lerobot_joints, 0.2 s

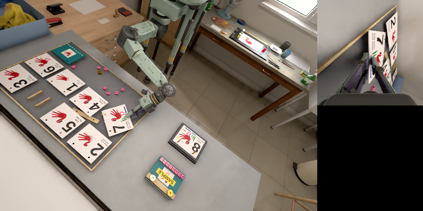R joints 2 103 -101 86 58 -101 22, 822 278 827, 66 -39 -65, 56 -33 76, 7. Torso joints 548. Base. Camera 1180 486 1554, -58 -14 -80, -56 79 26
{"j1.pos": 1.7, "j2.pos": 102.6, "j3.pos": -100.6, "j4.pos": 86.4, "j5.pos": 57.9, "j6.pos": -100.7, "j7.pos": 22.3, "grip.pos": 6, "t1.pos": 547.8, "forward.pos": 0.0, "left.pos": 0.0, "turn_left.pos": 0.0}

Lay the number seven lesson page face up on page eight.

{"j1.pos": 0.7, "j2.pos": 106.9, "j3.pos": -100.4, "j4.pos": 87.0, "j5.pos": 58.5, "j6.pos": -102.4, "j7.pos": 21.4, "grip.pos": 0, "t1.pos": 547.7, "forward.pos": 0.0, "left.pos": 0.0, "turn_left.pos": 0.0}
